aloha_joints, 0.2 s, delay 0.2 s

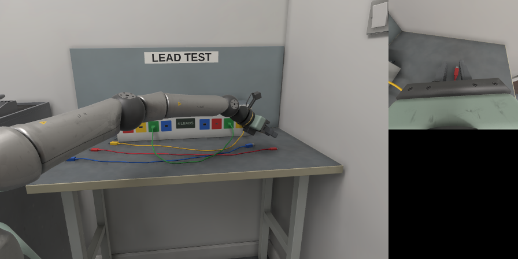R joints -18 83 -74 44 56 28 17, 911 -134 65, 70 -46 -54, -53 -85 5, 29. Torso joints 425. Camera 13 -432 334, 78 57 -27, 59 -81 -2
[-0.314, 1.445, -1.288, 0.765, 0.980, 0.495, 0.301, 0.26, 0.425]

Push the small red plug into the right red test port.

[-0.288, 1.464, -1.319, 0.716, 0.972, 0.542, 0.409, 0.26, 0.425]
